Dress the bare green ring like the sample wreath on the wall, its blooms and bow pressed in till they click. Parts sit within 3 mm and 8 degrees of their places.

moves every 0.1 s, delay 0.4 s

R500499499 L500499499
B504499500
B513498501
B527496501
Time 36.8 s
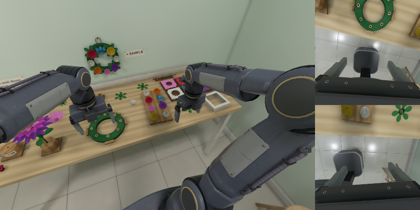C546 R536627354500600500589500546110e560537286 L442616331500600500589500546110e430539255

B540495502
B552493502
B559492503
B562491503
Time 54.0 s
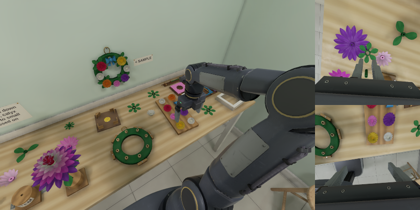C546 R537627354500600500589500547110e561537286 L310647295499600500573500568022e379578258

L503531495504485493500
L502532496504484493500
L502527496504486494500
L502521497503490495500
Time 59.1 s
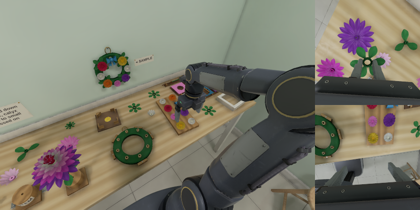C546 R537626354500600500589500547110e562537287 L315647291490599506551500586026e387563253

B511440551
B510445547
B509455538
B506468527
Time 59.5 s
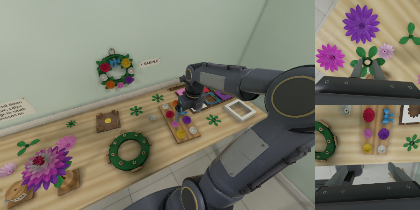C546 R537627354500600500589500546110e560537286 L314647290489599506551501586026e386563252

B503483515
hold
hold
hold
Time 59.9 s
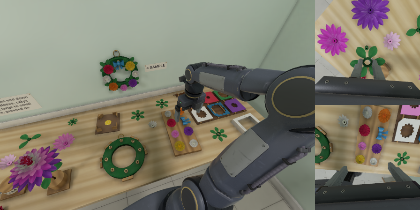C546 R536627354500600500588500547110e559537284 L314646290489599506551501586026e384563251

hold
L502497500
L507489501
L513479504500499500500
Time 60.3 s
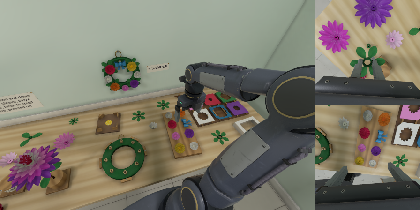C546 R537627354500600500588500547110e561537286 L314647290489599506551501586026e386563252

L521466507
L525458509500499500500
L528453510
L529453511500499499500
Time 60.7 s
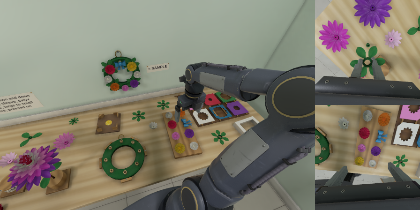C546 R537627354500600500589500547110e561537286 L317643291489599506550501586026e388560251

L530455511500498499500
L532456512
L536460513500499500500
L541465515500499500500
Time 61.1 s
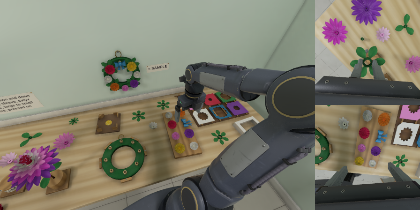C546 R537627354500600500589500547110e560537286 L326627295488599506549501587026e395553249

L545473516
L547478518500499500500
L549486519
L552491520500499499500
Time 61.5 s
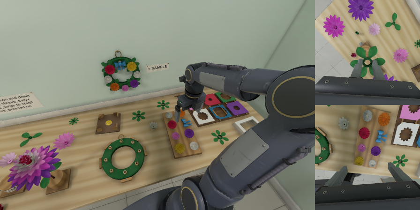C546 R537627354500600500589500547110e560537286 L340610300489599506548500588026e404546245

L552496519500499499500
L552498519
L552499520500499500500
L552500520
